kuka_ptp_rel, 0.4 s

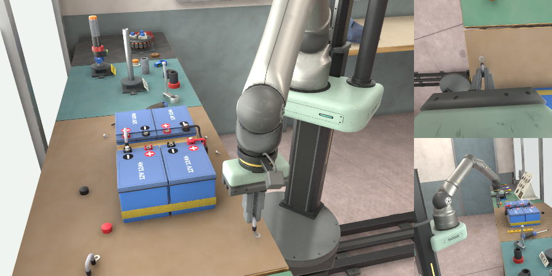R joints -16 51 -3 76 3 53 141, 652 152 836, 1 0 -100, 78 -62 1, 6. Torso joints 484. Camera 1133 392 1312, -70 -51 -50, -58 81 -1

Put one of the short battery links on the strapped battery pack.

PTP_REL {A1 9.91, A2 -8.59, A3 6.98, A4 3.68, A5 -5.59, A6 5.01, A7 -25.24}
GRIP(0.1)
